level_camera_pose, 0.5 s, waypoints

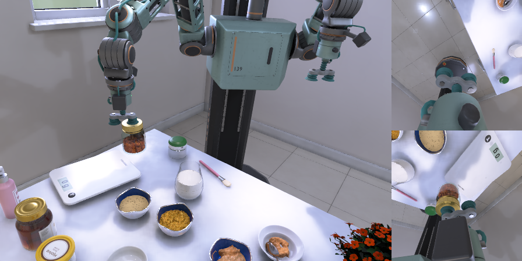R -175 360 669, 1 100 1, -99 1 -11, 0. L 348 218 716, 0 100 0, -99 0 -11, 40. Camera 534, 3 48 88, 100 -6 0
R456590417501600501401501489000 L587554429500600500401500489040

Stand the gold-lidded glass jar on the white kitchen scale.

R434600414500600500401500489000
